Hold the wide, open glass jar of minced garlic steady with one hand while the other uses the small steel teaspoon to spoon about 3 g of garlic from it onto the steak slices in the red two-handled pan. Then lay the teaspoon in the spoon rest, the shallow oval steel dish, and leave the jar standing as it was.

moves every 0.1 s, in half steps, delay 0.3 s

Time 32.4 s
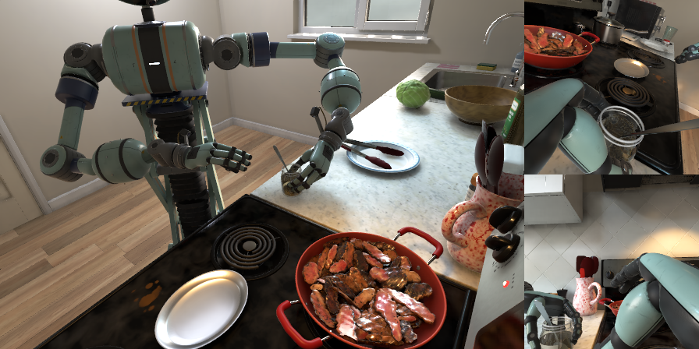C531 R481596419586550507539442429092t515493624i521600626m504600625r488601622e349597444 L514616426425566503503499600052t516490624i523423625m506422625r489457556e553552526

R518512494536504510500 L500502507498502499500
R519510492535504507500
R518510494535504507500e525450471
R516510493533504508500e525446471
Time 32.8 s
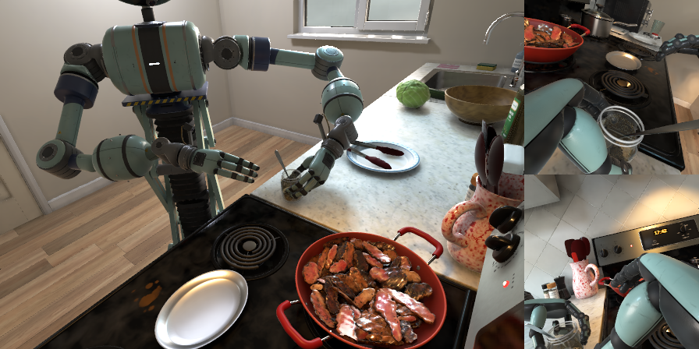C531 R485599418584551520541466415092t515493624i521600626m504600626r488601622e353590439 L513619426425566506508500600052t515490624i523423625m506422625r489457556e552557525

R515510495530502509500e526452476
R511508497524502507500e522462483
R507504500517502503500
R504502505511500502500
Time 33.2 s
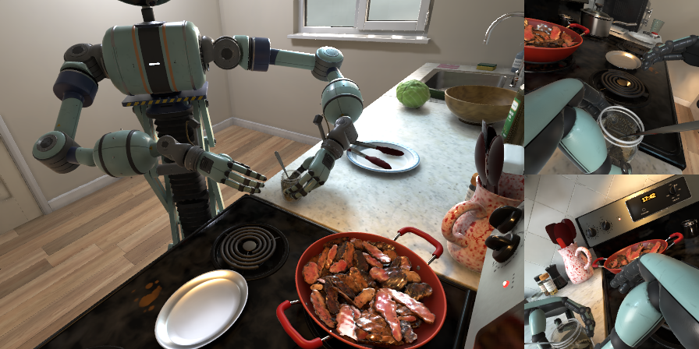C531 R488601416582550529539488409092t515493624i521600626m504600626r488601622e358582435 L513619425425566506508500600052t515490624i523423625m506422625r489457556e552557525

R501502505
hold
hold
hold
